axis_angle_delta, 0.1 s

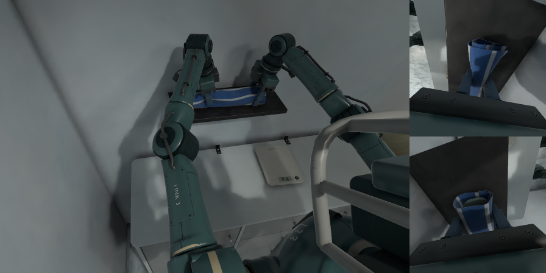R 638 -74 368, 10 20 -97, -99 2 -10, 55. L 643 95 376, 10 -20 -97, 99 -1 11, 24. Base. Camera 18 263 864, 66 -18 -73, -21 -98 4

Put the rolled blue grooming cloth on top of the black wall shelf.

right position: 0.0 -0.1 -0.1; rotation: -0.51 -0.31 0.80 0.2; gripper: 5.2
left position: 0.0 0.1 -0.1; rotation: 0.10 0.19 0.98 0.3; gripper: 2.2
base: 0.0 0.0 0.0
